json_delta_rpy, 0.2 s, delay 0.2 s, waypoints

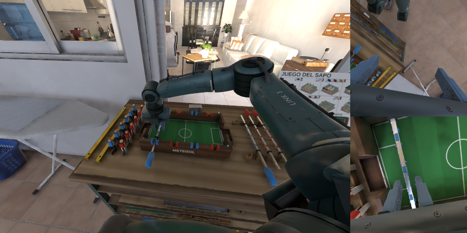R 547 -129 75, 17 -10 -98, -48 -88 0, 26. L 267 232 394, 0 0 -100, 0 100 0, 110. Base. Head -22 38. Camera 110 -32 483, 73 -30 -61, -37 -93 0

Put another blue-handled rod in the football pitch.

{"right": {"position": {"x": -31.5, "y": -56.8, "z": 36.3}, "rotation": {"roll": -0.1, "pitch": -0.5, "yaw": -0.1}}, "left": {"position": {"x": -0.3, "y": 0.0, "z": 0.1}}, "base": {"forward": -0.2, "left": 0.1, "turn_left": 0.0}, "head": {"pan": 0.1, "tilt": 0.0}}
